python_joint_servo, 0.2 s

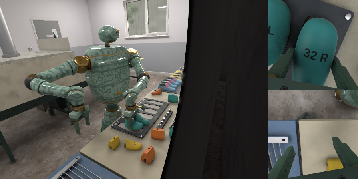R joints 49 81 -57 117 107 -98 35, 368 -407 142, 1 -1 -100, -50 87 -1, 74. L joints 66 -13 -80 55 89 -105 122, 451 -110 55, 1 2 -100, 36 -93 -1, 69. Torso joints 363. Base. Camera 1086 -598 625, -72 59 -37, 65 76 -6
right.servo_j([0.859, 1.412, -0.996, 2.049, 1.870, -1.704, 0.616])
right.gripper.move(0.074)
left.servo_j([1.147, -0.233, -1.404, 0.967, 1.556, -1.836, 2.122])
left.gripper.move(0.069)
torso.move(0.363)
base.move(0.000, 0.000, 0.000)

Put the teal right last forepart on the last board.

right.servo_j([0.858, 1.412, -0.996, 2.049, 1.869, -1.703, 0.615])
left.servo_j([1.145, -0.229, -1.401, 0.968, 1.556, -1.835, 2.119])
left.gripper.move(0.060)
